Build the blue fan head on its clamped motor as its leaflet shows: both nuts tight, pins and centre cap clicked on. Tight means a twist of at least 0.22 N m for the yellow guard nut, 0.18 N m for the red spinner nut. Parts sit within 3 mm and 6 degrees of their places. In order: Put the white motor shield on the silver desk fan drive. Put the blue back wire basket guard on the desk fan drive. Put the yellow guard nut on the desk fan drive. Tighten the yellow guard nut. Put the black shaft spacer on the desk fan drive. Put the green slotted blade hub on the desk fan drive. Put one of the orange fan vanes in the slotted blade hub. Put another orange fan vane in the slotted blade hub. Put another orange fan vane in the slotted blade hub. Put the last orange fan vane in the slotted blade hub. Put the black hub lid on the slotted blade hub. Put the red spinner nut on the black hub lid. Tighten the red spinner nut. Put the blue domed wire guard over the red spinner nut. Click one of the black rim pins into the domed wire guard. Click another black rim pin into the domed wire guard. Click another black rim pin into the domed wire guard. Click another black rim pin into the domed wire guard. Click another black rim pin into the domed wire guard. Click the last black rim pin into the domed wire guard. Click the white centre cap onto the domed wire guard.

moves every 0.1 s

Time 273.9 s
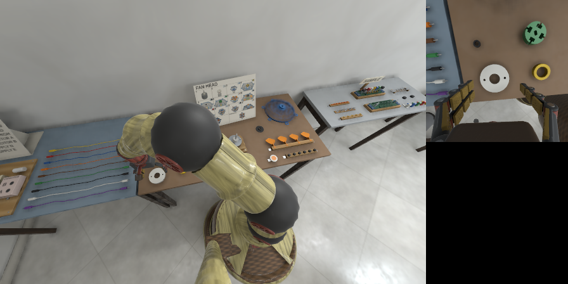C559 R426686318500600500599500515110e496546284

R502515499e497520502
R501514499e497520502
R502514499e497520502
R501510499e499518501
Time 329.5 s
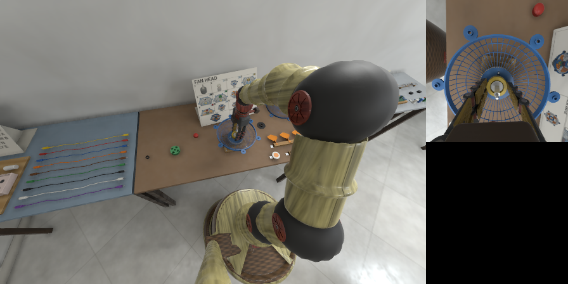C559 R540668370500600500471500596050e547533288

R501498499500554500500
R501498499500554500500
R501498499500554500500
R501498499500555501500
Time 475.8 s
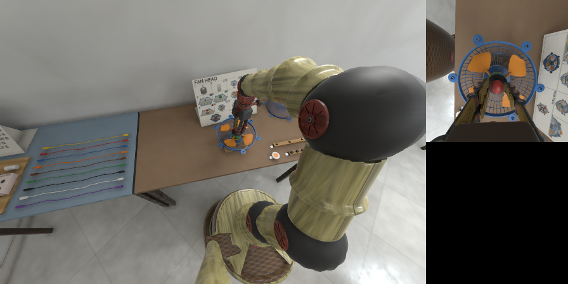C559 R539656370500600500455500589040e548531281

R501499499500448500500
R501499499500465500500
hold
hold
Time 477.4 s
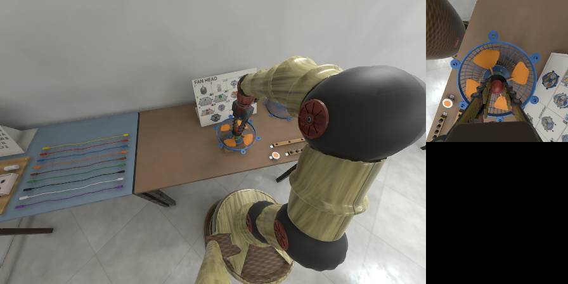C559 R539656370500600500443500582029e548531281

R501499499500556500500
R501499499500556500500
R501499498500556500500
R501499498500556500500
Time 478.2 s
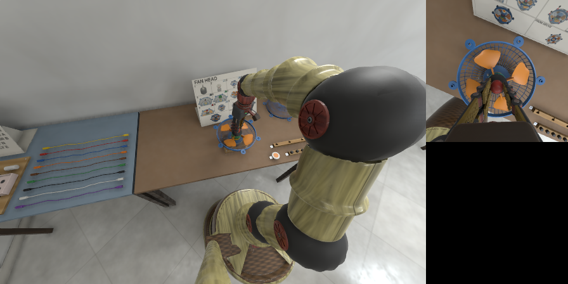C559 R539656370500600500581499558029e548531281

R500499498499556501500
R500499498499556501500
R500499498500556501500
R500499498500556501500
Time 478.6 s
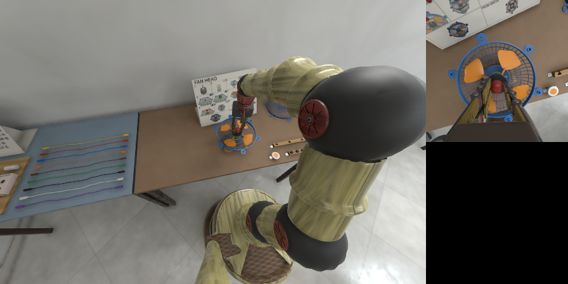C559 R539656370501600500599499485029e547531281

R500499498500556501500
R500499498500556501500
R500499499500556501500
R499499499500555501500
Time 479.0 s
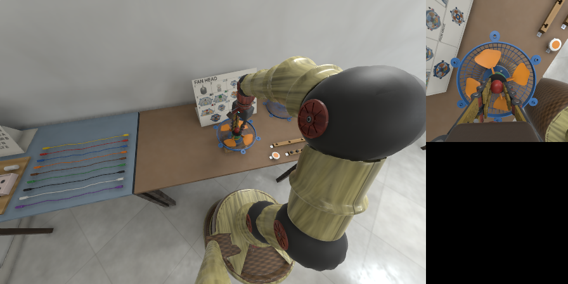C559 R540656370501600500560499420029e547531281

R499499499500555502500
R499499499500556501500
R500499499501556501500
R500499499501556501500
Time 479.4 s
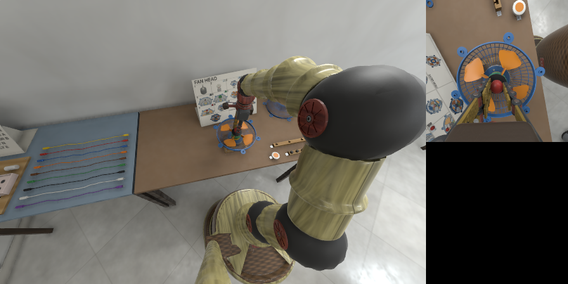C559 R539656370500600499488500401029e548531282

R500499500501556501500
R500499500501556500500
R500499500500552500500
R500499500500535500500
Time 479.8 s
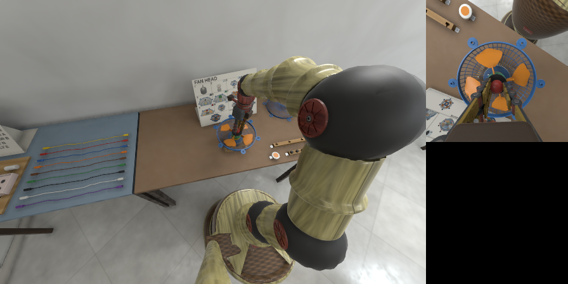C559 R539656370500600500424500435029e548531282

hold
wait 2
R500499500501500500511
hold
hold
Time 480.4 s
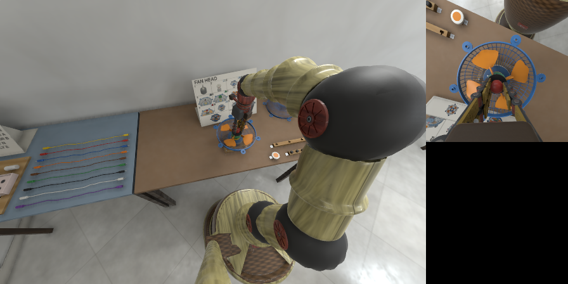C559 R539656370500600500420500440029e547531282

R501499500500499500500
hold
hold
hold
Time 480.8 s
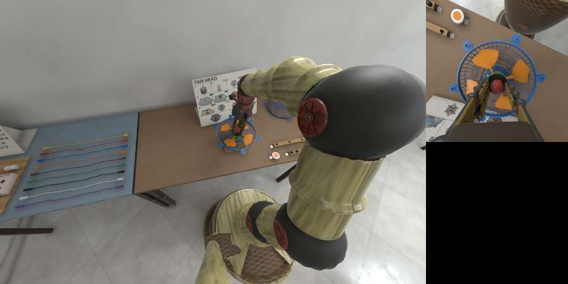C559 R539656370500600500421500439040e548531282

hold
R500498499500488500500
R500498499500468500500
R501499499501451500500
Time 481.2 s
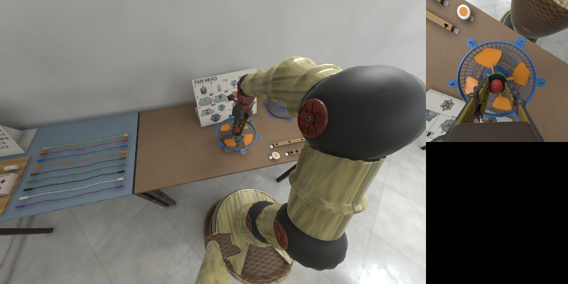C559 R539656370500600500433500426040e548531282

R501499499501445500500
R501499499500444500500
R501498499500444500500
R501498499500444500500
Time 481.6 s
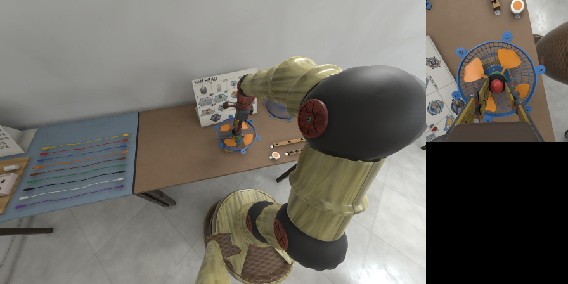C559 R539656370500600500504500400040e548531281

R501498499500445500500
R501499499500445500500
R501499499500444500500
R501499499500444500500
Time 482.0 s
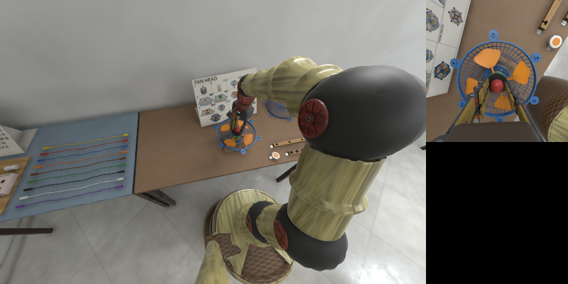C559 R539656370500600500572500431040e548531281

R501498499500444500500
R501498500501444500500
R501498500501444500500
R501499499500444500500
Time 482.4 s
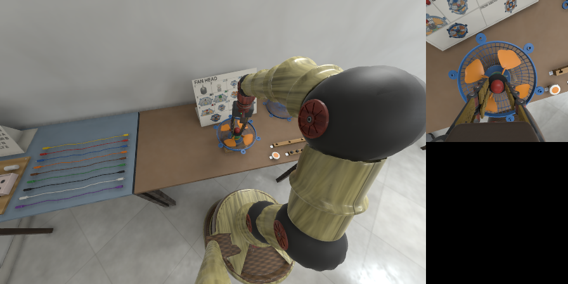C559 R539656370500600500600500501040e548531281

R501499499500445500500
R501499499500445500500
R501498499501444500500
R501498499501444500500
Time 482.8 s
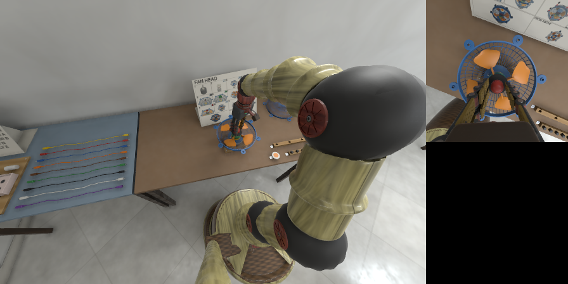C559 R539656370500600500571500571040e548531281

R501499499500444500500
R501499499500444499500
R501499499500444500500
R500498499501445500500
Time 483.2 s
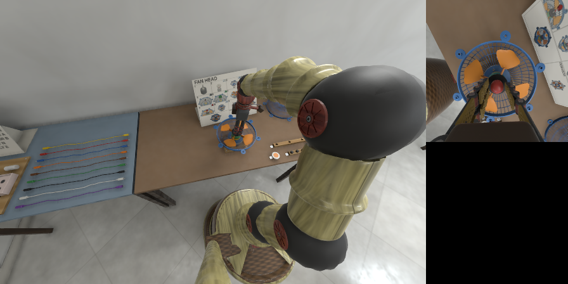C559 R539656370500600500501500600040e548531282

R501498499501445500500
R501498499501444500500
R501499499500444500500
R501499499500456500500
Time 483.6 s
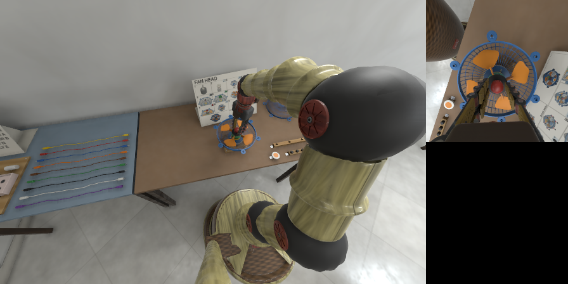C559 R539656370500600500431500572040e548531281

R501499500500476500500
hold
hold
R501498499500501500460
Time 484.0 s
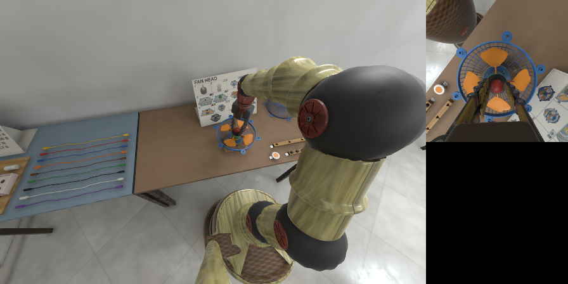C559 R539656370500600500417500556040e548531282

hold
hold
R500499499
hold
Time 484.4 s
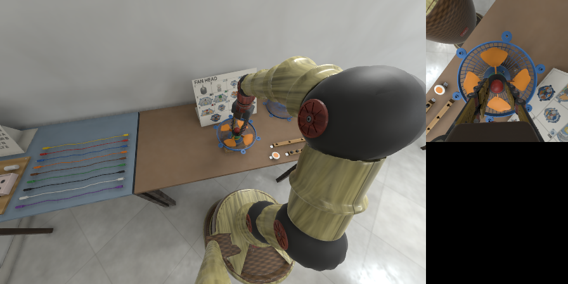C559 R539656370500600500418500557039e548531282

hold
hold
hold
hold
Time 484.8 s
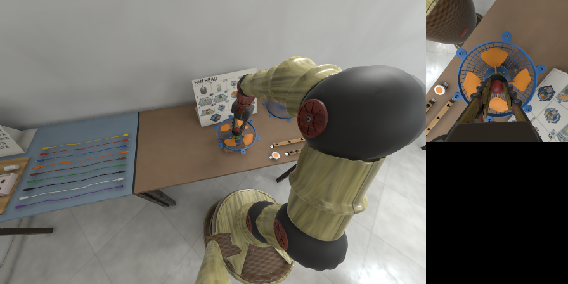C559 R539656370500600500418500557030e548531282

hold
R501498499500511500500
R501498499500531500500
R501498499500548500500
